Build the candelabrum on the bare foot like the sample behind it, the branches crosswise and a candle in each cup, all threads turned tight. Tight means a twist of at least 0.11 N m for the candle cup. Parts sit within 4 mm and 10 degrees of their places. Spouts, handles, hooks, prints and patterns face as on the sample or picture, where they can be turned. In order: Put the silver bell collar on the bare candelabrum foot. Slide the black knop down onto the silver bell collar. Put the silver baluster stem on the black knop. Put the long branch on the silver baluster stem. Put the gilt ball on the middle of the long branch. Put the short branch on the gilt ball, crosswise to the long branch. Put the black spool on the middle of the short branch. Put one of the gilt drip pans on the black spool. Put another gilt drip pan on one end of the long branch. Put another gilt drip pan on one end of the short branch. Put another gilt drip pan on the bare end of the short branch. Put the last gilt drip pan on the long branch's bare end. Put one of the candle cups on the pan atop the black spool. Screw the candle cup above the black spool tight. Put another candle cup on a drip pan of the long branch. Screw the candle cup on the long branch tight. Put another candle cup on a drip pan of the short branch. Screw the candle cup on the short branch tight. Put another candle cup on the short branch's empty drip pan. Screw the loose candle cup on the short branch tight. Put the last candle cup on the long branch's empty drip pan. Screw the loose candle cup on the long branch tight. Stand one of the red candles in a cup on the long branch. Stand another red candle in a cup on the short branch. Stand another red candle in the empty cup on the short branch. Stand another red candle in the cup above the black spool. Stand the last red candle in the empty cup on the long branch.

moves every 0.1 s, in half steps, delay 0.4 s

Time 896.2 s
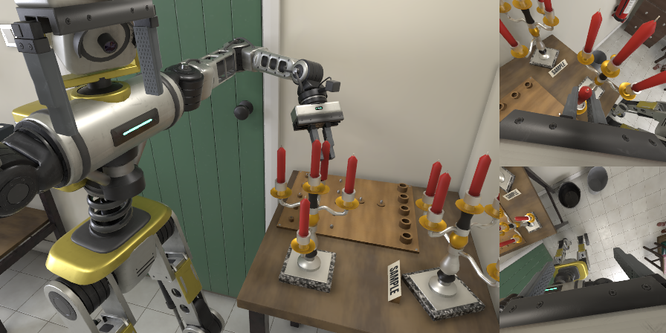C530 R464533338501600500454500411110e404507309 L539601431514573433402500479017e487561524

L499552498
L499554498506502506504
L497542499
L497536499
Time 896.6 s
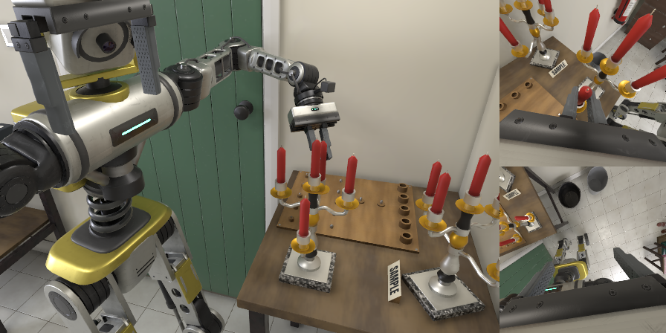C530 R463533338501600500455500411110e404507309 L539602432516571432402502479018e485561525

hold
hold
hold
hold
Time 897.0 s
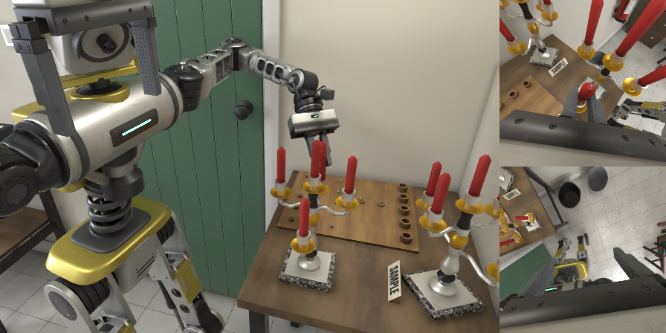C530 R463533338501600500454501411110e404507309 L539606432516571432402502479017e485561525

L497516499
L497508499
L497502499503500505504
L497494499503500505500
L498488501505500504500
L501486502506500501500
